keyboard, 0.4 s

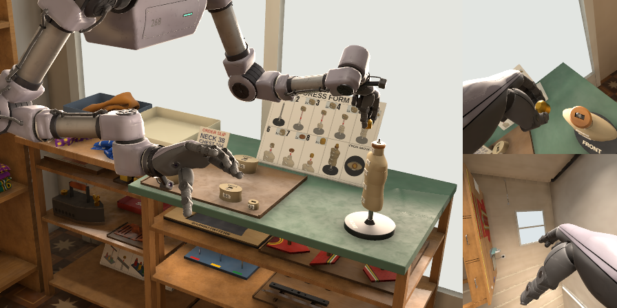R -28 495 1029, 41 32 -85, 75 -65 12, 96, tips 15 -12 123, 26 105 124, 5 106 125, -16 106 122, -40 102 103. L 402 583 1686, 1 100 0, -54 1 -84, 19, tips 15 -30 124, 22 -65 125, 5 -63 124, -12 -43 55, -28 -40 51. Base. Camera 896, 1 38 93, 100 -2 0

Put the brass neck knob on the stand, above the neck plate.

L> d6 r8 s11 q1 x15
